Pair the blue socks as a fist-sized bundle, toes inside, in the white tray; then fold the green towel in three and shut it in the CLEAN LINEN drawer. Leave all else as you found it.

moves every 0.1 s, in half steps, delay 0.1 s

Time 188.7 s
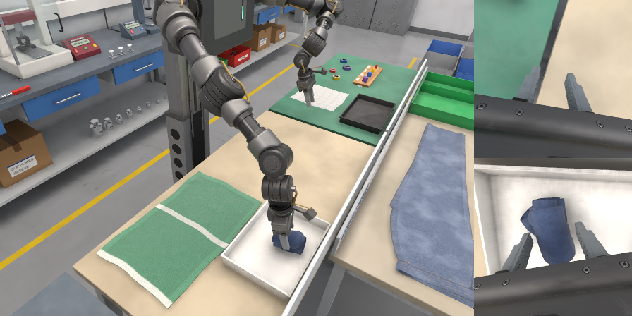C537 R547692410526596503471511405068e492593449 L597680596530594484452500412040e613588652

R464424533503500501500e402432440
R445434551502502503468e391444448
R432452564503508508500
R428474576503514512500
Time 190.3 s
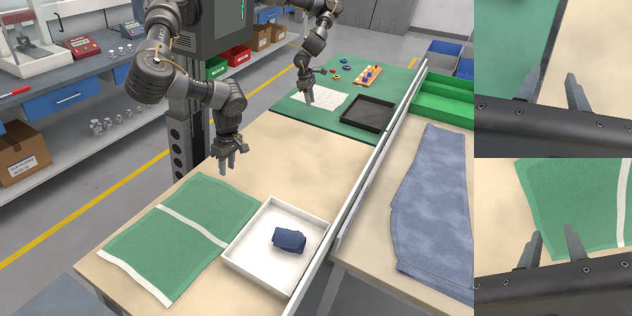C537 R498676465500600500438500421036e451581436 L597680597530594484452500412040e613588652

hold
hold
hold
hold
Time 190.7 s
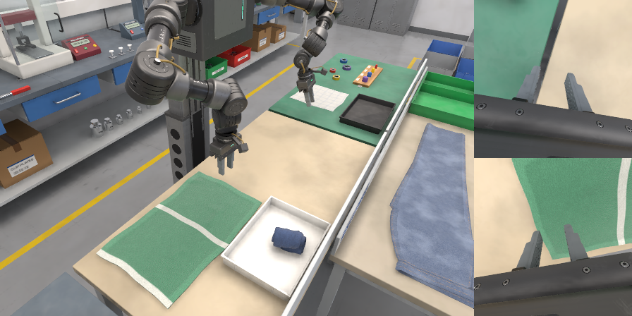C537 R498676465500600501439501421036e451581436 L597680596530594484452500412040e613588652

hold
R500498500
hold
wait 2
B497500497
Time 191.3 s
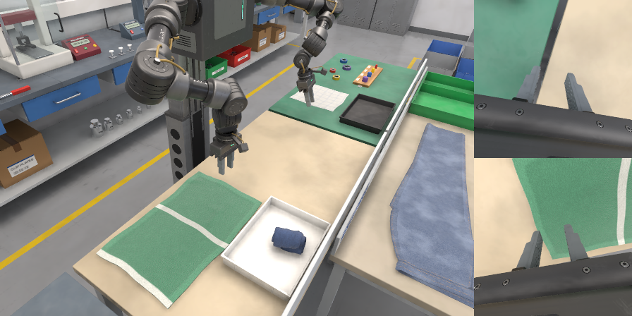C537 R498676465500600501439501421036e451580436 L597680596530594484452500412040e613588652

B489500487
B478501472
R492498503500502500500 B466501457
L490494500 B456502446
